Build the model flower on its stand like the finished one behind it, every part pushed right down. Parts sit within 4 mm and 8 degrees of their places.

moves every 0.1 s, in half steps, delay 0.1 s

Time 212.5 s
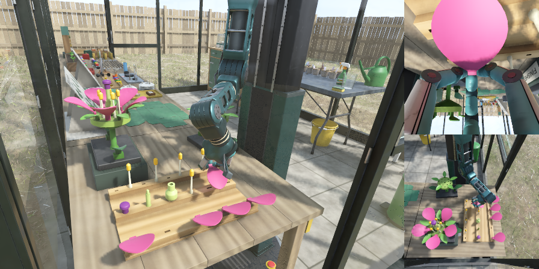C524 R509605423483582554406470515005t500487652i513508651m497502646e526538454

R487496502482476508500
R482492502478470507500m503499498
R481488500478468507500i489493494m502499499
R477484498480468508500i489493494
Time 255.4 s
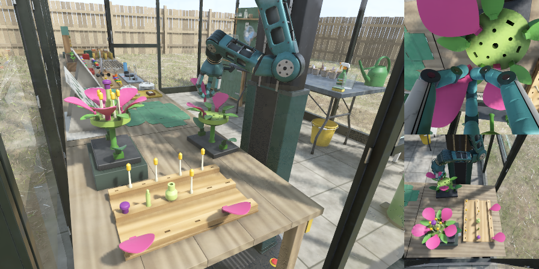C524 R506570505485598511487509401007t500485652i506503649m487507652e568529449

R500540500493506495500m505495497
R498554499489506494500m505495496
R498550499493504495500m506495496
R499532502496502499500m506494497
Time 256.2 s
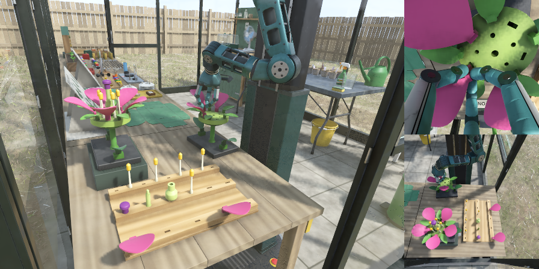C524 R506581505489599506484504401007t500485652i505503648m487508652e565531449

R500502500m508492495
R500508500i498499499m509492495
R500512500m509492495
R500514500m509492495
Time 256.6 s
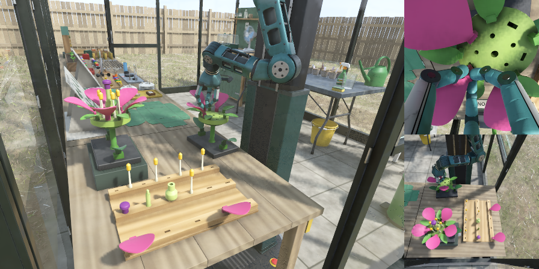C524 R506582505489599506484504401007t500486652i505503648m487508652e566530449

R500510500m509492495
Rm509492495
Ri498499499m509492495
Rt500508496m509491494
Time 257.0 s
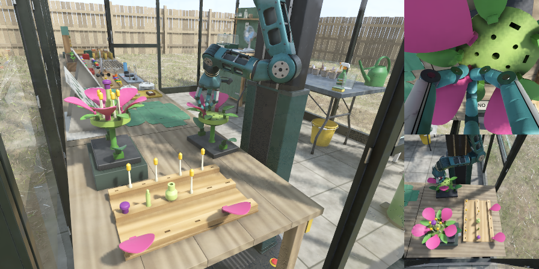C524 R506584505488599506484504401006t500486652i505503648m487507652e566530449

Ri497498498m509491494
R503506499m509491494
R503510499t500509496m510491494
R503512497i496497498m511490494
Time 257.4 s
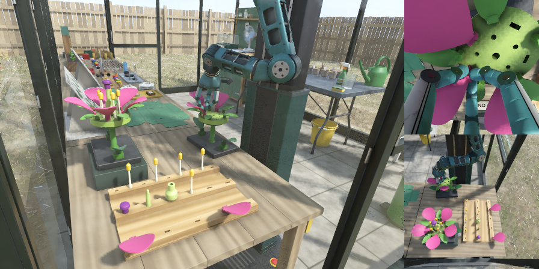C524 R506584505488599506484504401006t500486652i504503648m487507652e566530449

R503514497t500510495i495497497m512490493
R503514497m512490493
Rm511490493
Rm511490493
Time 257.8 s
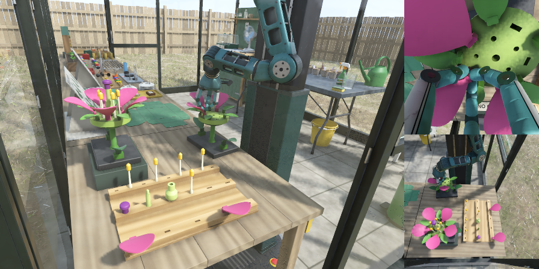C524 R506585505488599506484504401005t500486651i504502647m487507652e566530449

Rm512489493
Ri495497497m512489493
R501504498t500505498i497498499m506494497
R500500500t500501500i499500500m501500500
Rt500499500i501500500m499500500
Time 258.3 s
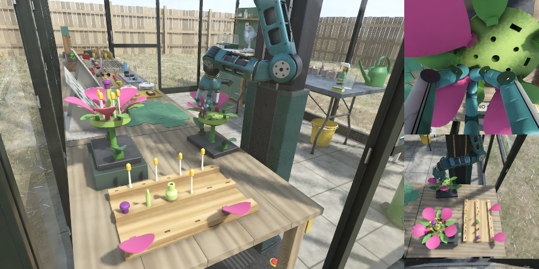C524 R506585505488599506484504401006t500486652i504502648m487507652e566530449

R499500502t500498500i501501500m499501500
R501494498499500497500t500498499i502501499m499501499
R506482496496498492500t500498500i503502500m498501500
R505472498494494487500t500495500i508505502m496502500
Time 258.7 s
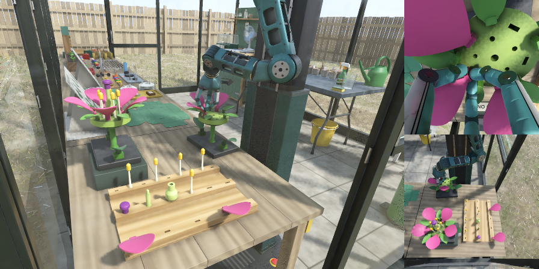C524 R507584505490599505484504401010t500483652i505503648m485509652e566530449

R503468499491494484500t500494501i510506504m495503500
R500476500492496487500t500496501i510506504m497502500
R498488499
hold
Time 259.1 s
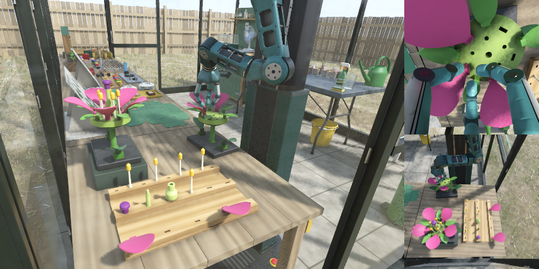C524 R507579504499600500487500401025t500478653i516509651m481511652e561533452

R500500500i502501501
hold
R500502500t500506500i497498501m504498501
R499504502i496498500m504498500
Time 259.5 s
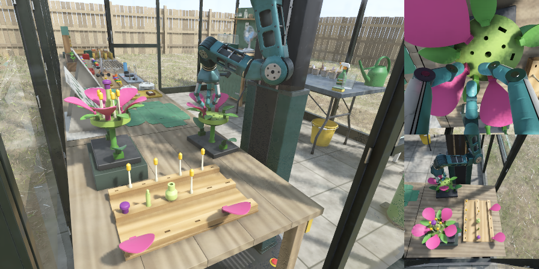C524 R507579504499600500487500401027t500478653i518510652m481511652e561533453

R499504502t500506500i496497500m504498500
R497504503501500498500t500506500i495497500m505497500
R495502502t500506500i496497500m505497500
R495500502t500506500i495497500
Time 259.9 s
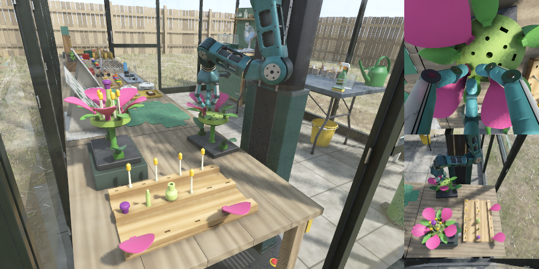C524 R507580505500600500488500401014t500486653i513508653m486508653e560533453

R495502502t500506500i495497500m505497500
R496504505t500506500i495497500m505497500
R497508503t500505500i495497500m505497500
R497512501i495497499m505497499
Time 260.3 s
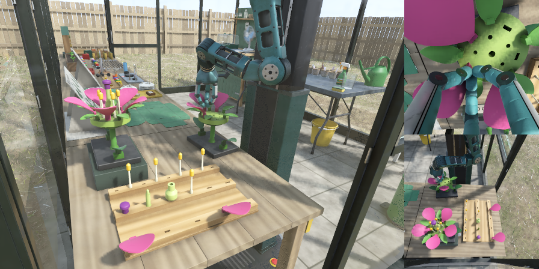C524 R506580505500600500488500401002t500492653i509505653m490506653e559533454

R498516499t500507496i491495495m508495495
R500522500t500520488i475486482m524486483
R501528498t500531477i463479464m536479466
R499528497t500535472i459476455m540477458
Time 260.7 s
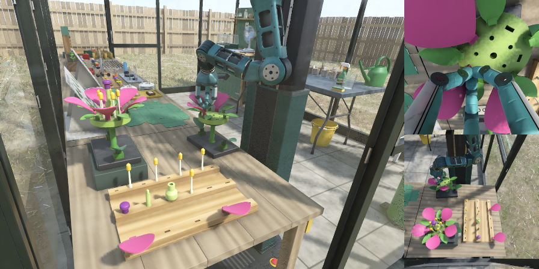C524 R506582506500600501487501401000t500495652i506504653m494504652e559533454

R497526497i460477456
hold
Rm538478459
R498520499
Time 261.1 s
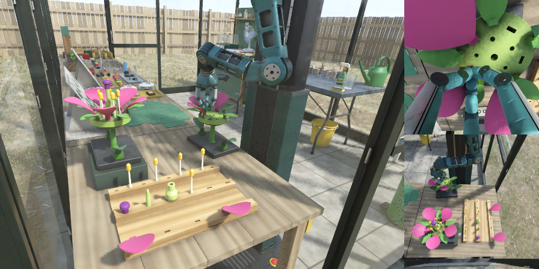C524 R506583506500600502487502401000t500496652i506503653m494503652e560533454

hold
hold
R501496498t500529478i464479463m535480465
R503476497t500510491i482490483m517490485
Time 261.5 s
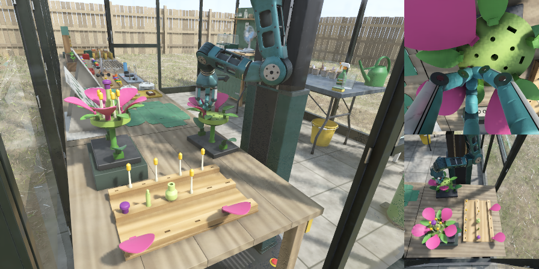C524 R506584506500600501487501401000t500495652i506503653m494503652e560533453

R504454495497500501500t500487499i508505497m492505498
R498442489497500503500t500479500i518510500m482510501
R477434477495502507500t500480502
R448432466491502512500
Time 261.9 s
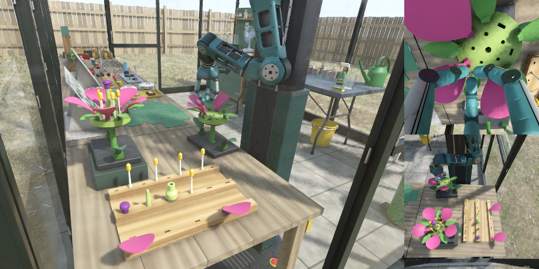C524 R506574504498600499487499401018t500481651i514508650m486508650e560533454

R425446454488502517500
R415468442485504518500
R414490433484506520500
R418506426484506522500
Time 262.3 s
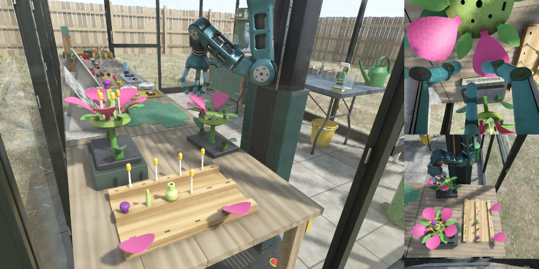C524 R490564493486599491485489402037t500473652i523513652m477513652e552536463

R429522419482510521500
R442536413481514517500
R456546410481516512500
R471550411480518510500
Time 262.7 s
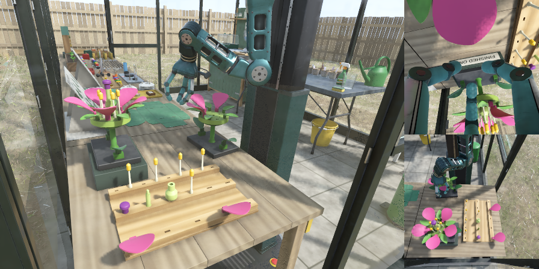C524 R476569475473594482480476405037t500473652i523513652m477513652e549537468

R486552416480522508500
R500550419479524505500
R513548422480526501500
R522546427481528500500
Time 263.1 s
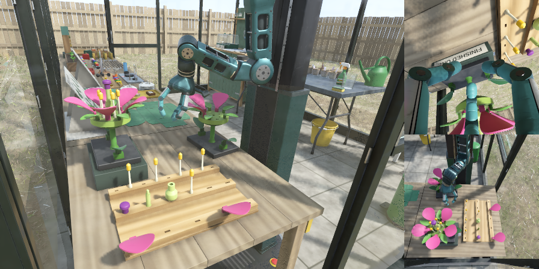C524 R474579457465590474467462414037t500473652i523513652m477513652e550537471

R527542431482528498500
R531536432482528496500
R535530434483530494500
R538526437486530493500
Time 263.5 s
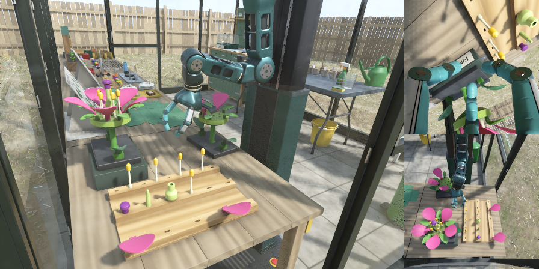C524 R480587442461587471449453427037t500473652i523513652m477513652e551536476

R541522438486528491500
R543518439487528489500
R543514439490530488500
R544510437490530488500
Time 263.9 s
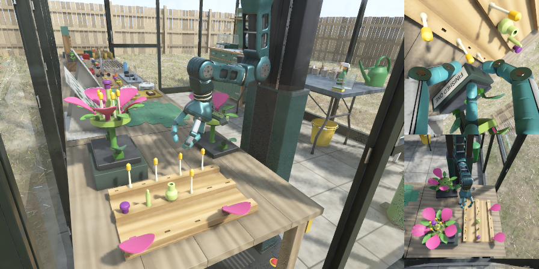C524 R488591430460587472432451445037t500473652i523513652m477513652e549536480

R547508434491530484500
R547508434494530481500
R547510434497532478500
R546510432500532477500
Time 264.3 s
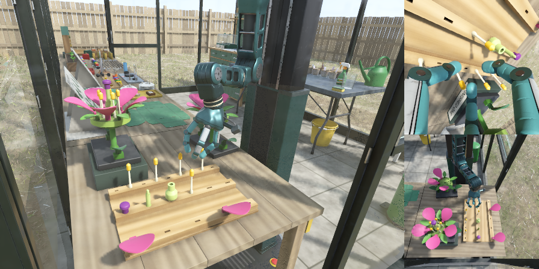C524 R498593416464591477417458464037t500473652i523513652m477513652e542537478

R542508430505530474500
R540506431508528473500
R537506433508526473500
R535506434508526473500
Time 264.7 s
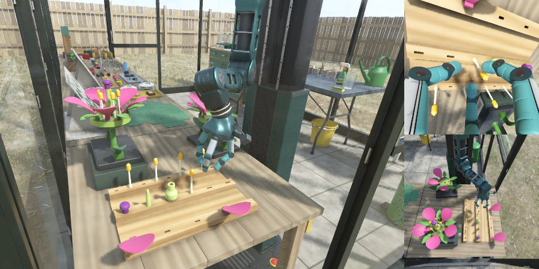C524 R508595402477597488405475482037t500473652i523513652m477513652e535538467

R533506438510526472500
R532504441510524474500
R527502450507520479500
R520502463506516483500
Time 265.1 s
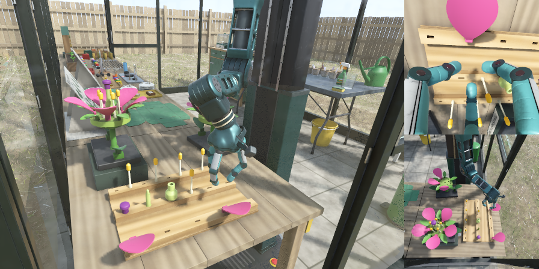C524 R516596390494600498400494499037t500473652i523513652m477513652e528536453

R512500479
hold
R500500500498500499500
R499500502
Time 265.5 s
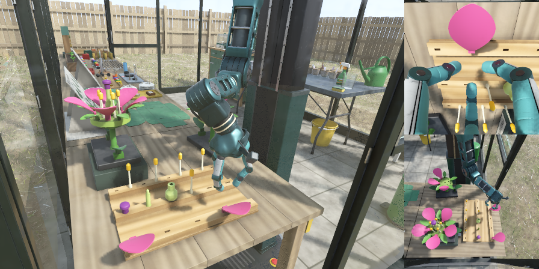C524 R518596386500600500400500504037t500473652i523513652m477513652e526535447

R499504502
R500526500
R498550499
R499564502
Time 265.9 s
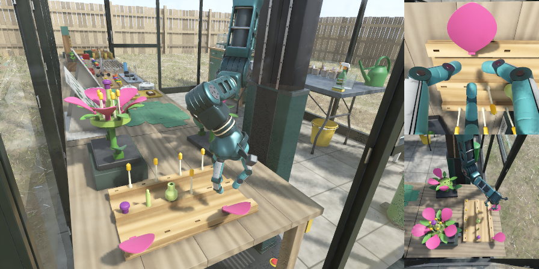C524 R518599386500600500400500504037t500473652i523513652m477513652e526535447

R499566502
R500558500
R501544498
R502530494
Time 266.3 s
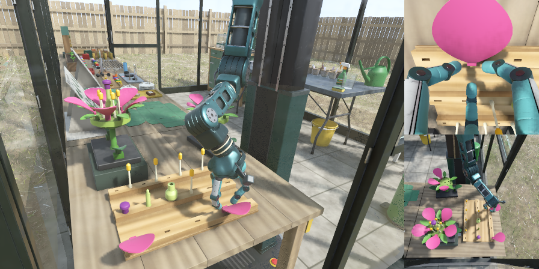C524 R518613386500600500400500504037t500473652i523513652m477513652e525534445

R505520493
R504510495
hold
hold
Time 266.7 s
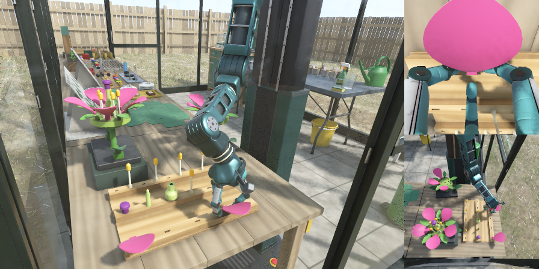C524 R519617385500600500400500504037t500473652i523513652m477513652e524533442

hold
Rt500506500i495497500m505497500
Rt500511500i491495500m509495500
Rt500512500i490494500m510494500
Rt500503499i496498499m504498499
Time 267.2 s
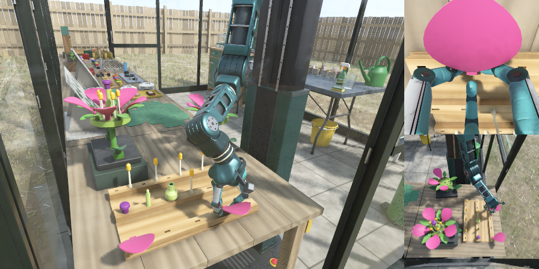C524 R519617385500600500400500504025t500480653i518511653m482511653e524533442

Rt500507497i490494495m510494495
Rt500512494i484491491m515491491
Rt500515493i482490490m517490490
hold
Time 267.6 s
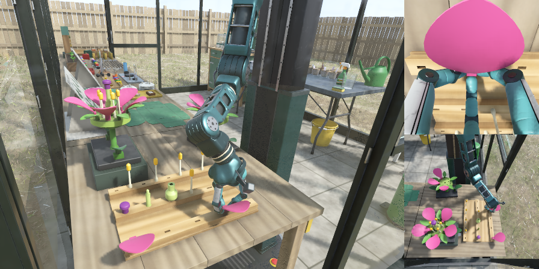C524 R519617385500600500400500504009t500485651i514508651m494503647e524533442

R500496500m506497497
R500486500t500511495i486492493m503498499
R499472502t500508496i489493494m500500501
R499458502502502501500i490493495m501499500
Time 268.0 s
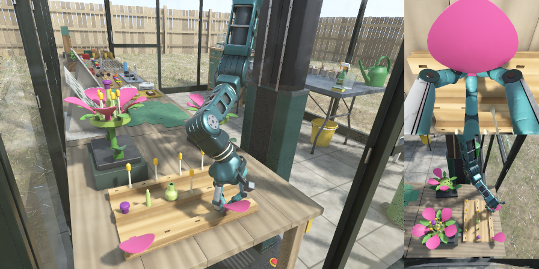C524 R519615385500600500400500504006t500485651i513508651m496502647e525534442

R496446505499498502500m502499499
R490432511494492504500
R479434522488486510500t500509496i489493493m503498497
R471448532484480515500t500510495i487492492m505497496
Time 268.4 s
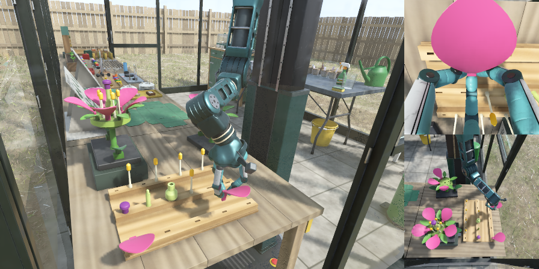C524 R518604386498600498400499502006t500485651i513508651m496503647e526535447

R467462539481476518500t500511494i486491491m506496495
R464470540479476518500t500512494i485490491m507496495
R464474540479476518500i485490491m506496496
R466476541480474520500i486490491m506496496
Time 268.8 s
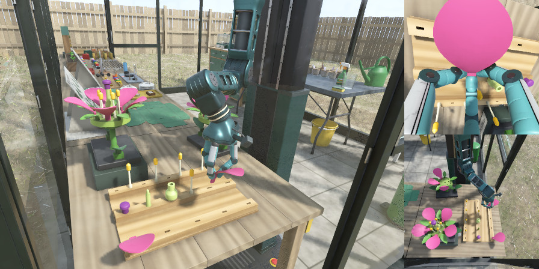C524 R511595393488598483402486487005t500486651i513507651m496502646e530538459

R465478543480476520500
R465478545480476520500i486490491m506496496
R463480548480476520500t500509496i489492493m503497498
R464486553482476519500t500511495i487491492m505496497
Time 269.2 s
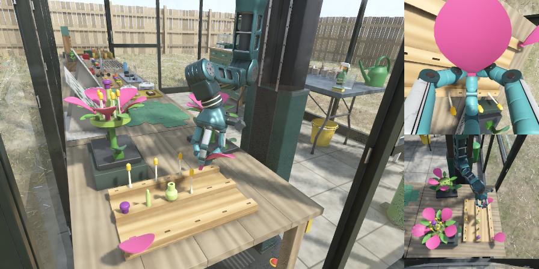C524 R502589402479590462410467472005t500486651i512507651m497502646e537538470

R467490556485476518500i486490491m506496496
R469494557488478517500t500512494i486490491m506495495
R471496556488480515500i486490491m506495495
R472498554488480515500i486490492m506495496
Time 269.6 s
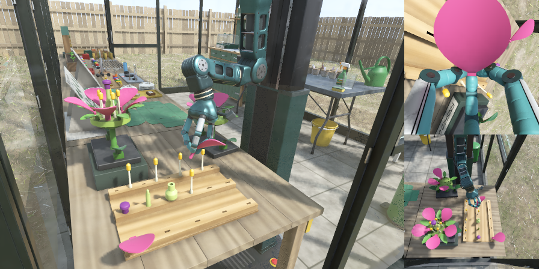C524 R494587414476582449420453462005t500486651i512507651m497502646e545537477

R475496552491480514500i486490491m505495496
R476496555491480514500i486490491m505495496
R480494555491480514500i486490491m505495496
R484494556493482514500i486490491m505495496
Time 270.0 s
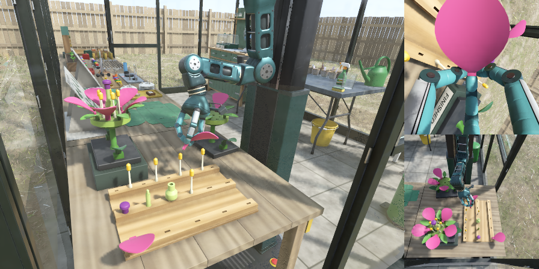C524 R489586425477576439431443456005t500486651i512507651m497502646e552536475

R490490558493482514500i487489491m505495496
R497486561495484515500i487489491m505495496
R511482564496484516500i487489491m505495496
R523478566500486519500i487489491m505495496
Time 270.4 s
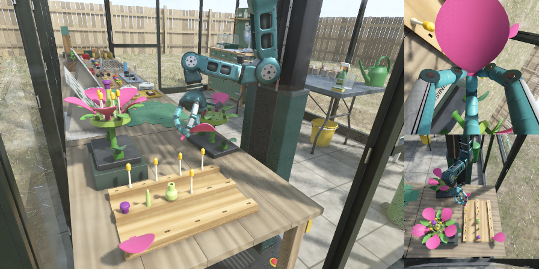C524 R487583438477570432443434451005t500486651i512507651m497502646e556536469

R542474566507486517500i487489492m505495496
R562474565517486512500i487489492m505495496
R575476563525488507500i487489492m505495496
R576482561532488499500i487489491m505495496
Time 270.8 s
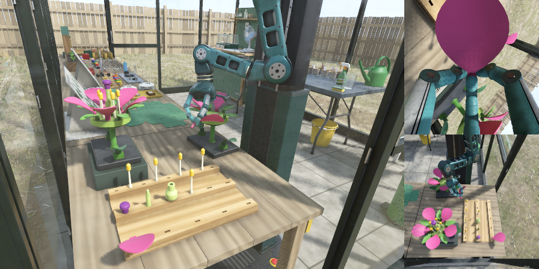C524 R497578452477572434456432441004t500486651i512507651m497502646e564533460

R570488559535488491500i487489491m505495496
R563490561536490488500i487489491m505495496
R556492563535490485500i487489491m505495496
R549496565534490483500i487489491m505495496
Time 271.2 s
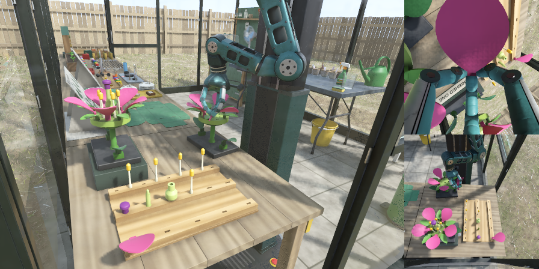C524 R512576466485587453458451424004t500486651i512507651m497502646e571529451

R539496567533494480500i487488491m505495496
R530492570535496481500i487488491m505494496
R521488571537496481500i487488491m505494496
R515486571536496483500i488488491m505494496
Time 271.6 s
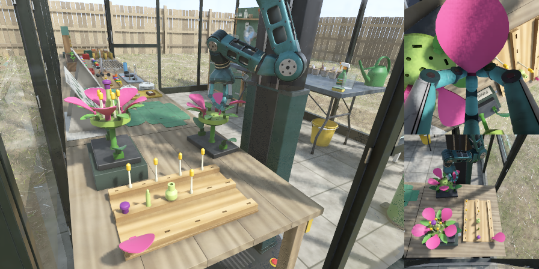C524 R519575479497596471457473414004t500486651i512507651m497502646e570529450

R514484567533498484500i488488491m505494496
R515484559533502484500i488488491m505494496
R515486548530502487500i488488492m505494496
R510492536523500489500i488488492m505494496
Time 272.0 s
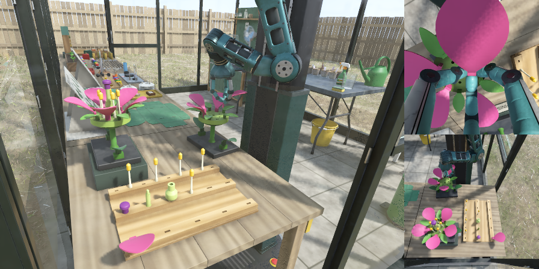C524 R523571495510599498456503410004t500486651i512507651m497502646e568530453

R507496522515500493500t500508496i493491495m500497499
R503498510i493491495m500497499
Ri493491495m500497499
Ri493491495m501497499
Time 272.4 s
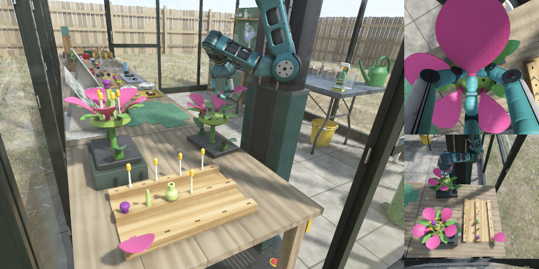C524 R525570499514599507456513411005t500486651i513507651m496502646e569530455

Ri493491495m501497499
R500510500499502497500i493491495m501497499
R500526500495506492500i493491495m501497499
R500538500490510488500i493491495m501497499
R498540499488510485500i493491495m501497499
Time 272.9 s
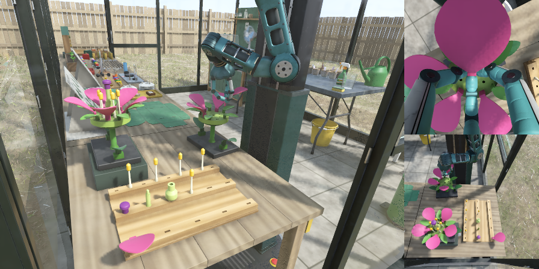C524 R525573499517598505455512412006t500486651i513507651m496502646e567531455

R498536499491508488500i493491495m501497499
R500532500i493491495m501497499
R500522500i493491495m501496499
R502510501i493491495m501496498
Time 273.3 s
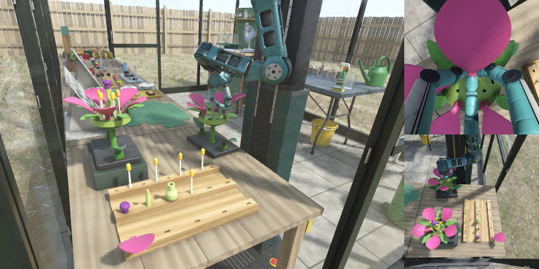C524 R525581499524597498451511414006t500486651i513507651m496502646e562533456

R500502500i493491495m501496498
Ri493490495m501496498
Ri493490495m501497499
Ri493490495m501497499
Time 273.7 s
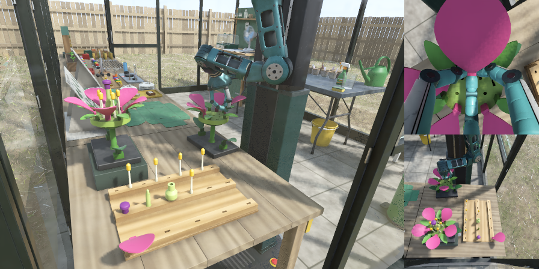C524 R525582499524597498451511414005t500486651i513507651m496502646e562533456

Ri493490495m501497499
R500502500i493490495m501496499
R497504501i493490495m501496499
R497504501i493490495m501496499
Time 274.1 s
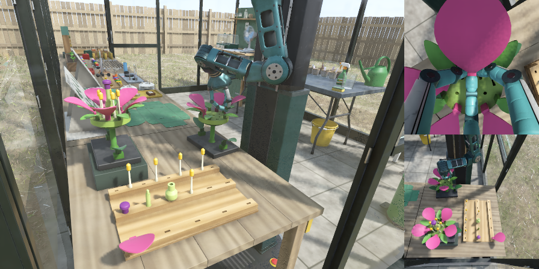C524 R525582499524597498451511414006t500486651i513507651m496502646e562533456

R499506502i493490495m501496498
R500510500i493490495m501496498
R500512500i493490495m501496498
Ri493490495m500497499
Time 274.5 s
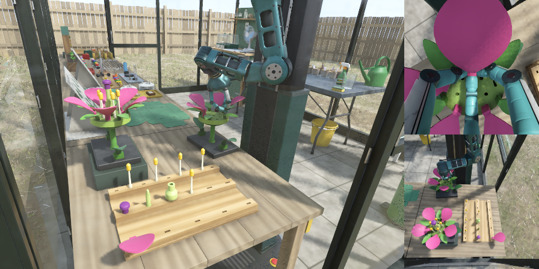C524 R525583499524597499451511414006t500486651i513507651m496502646e562533456

Rt500509495i491489494m502496498
Rt500511495i490488493m504494497
Rt500512494i488487491m506493495
R500504500t500514492i485485488m508492493
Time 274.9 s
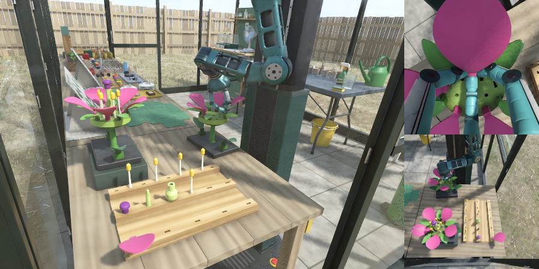C524 R525584499524597499451511414005t500486651i513507651m497502646e561533456

R500506500t500519489i479482484m513489489
R500510500i479482484m513489489
R498512499i479482484m513489489
R500514500i479482484m511490490
